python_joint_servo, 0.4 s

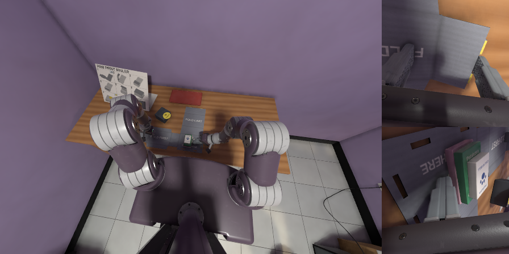R joints -9 47 82 42 93 50 -80, 349 29 735, 1 77 -64, 0 64 77, 0. L joints 27 29 80 55 -58 16 29, 349 391 749, 1 26 -97, 0 97 26, 89. Torso joints 737. Base. Camera 3 9 1594, 47 7 -88, 15 -99 0
right.servo_j([-0.157, 0.825, 1.434, 0.737, 1.619, 0.866, -1.392])
right.gripper.move(0.000)
left.servo_j([0.463, 0.501, 1.398, 0.967, -1.010, 0.276, 0.512])
left.gripper.move(0.089)
torso.move(0.737)
base.move(0.000, 0.000, 0.000)

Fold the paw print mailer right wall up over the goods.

right.servo_j([-0.176, 0.851, 1.426, 0.722, 1.630, 0.856, -1.387])
left.servo_j([0.579, 0.737, 0.980, 1.242, -0.744, 0.152, 0.155])
left.gripper.move(0.092)
torso.move(0.738)
